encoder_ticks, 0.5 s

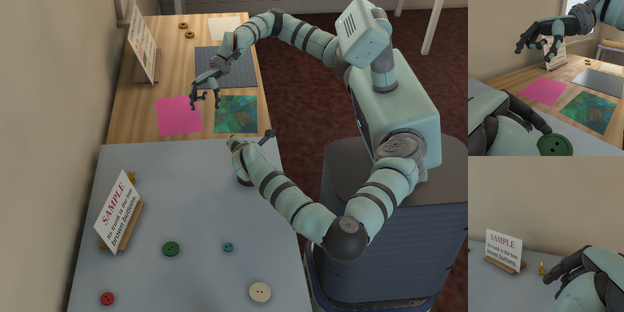R joints 95 71 -57 110 94 -51 97, 594 -63 182, -3 74 -67, 100 4 0, 37, tips 13 5 105, 13 73 106, 5 36 62. L joints 88 76 -61 115 141 -45 35, 477 58 130, -48 -61 -62, -78 62 0, 21, tips 13 -16 104, 12 -61 105, 5 -37 53. Torso joints 117. Base. Camera 579 1052 994, -4 -74 -67, -100 7 -1
3129,2853,1395,3301,3115,1464,3154,37,13,5,105,13,73,106,5,36,62,3045,2909,1354,3359,3650,1539,2443,21,13,-16,104,12,-61,105,5,-37,53,117,0,0,2048

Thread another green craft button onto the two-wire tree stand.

3129,2853,1395,3301,3116,1464,3154,37,13,5,105,13,73,106,5,36,62,3042,2907,1349,3360,3639,1548,2445,5,14,-29,101,14,-47,102,5,-38,53,117,0,0,2048
